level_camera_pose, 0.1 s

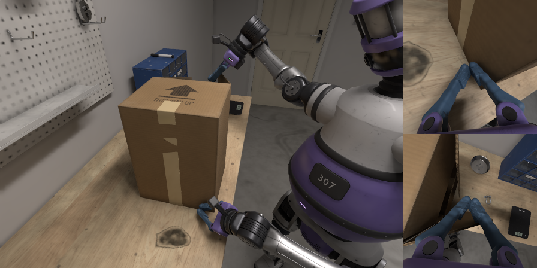R 41 290 779, -61 79 11, 20 2 98, 0. L 2 619 450, -62 47 63, 43 -47 77, 0. Camera 649, 0 57 82, 100 0 0
R510572445439579511520502598000 L501655362438547563543453577000

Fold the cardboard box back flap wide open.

R521572447445582511520500598000
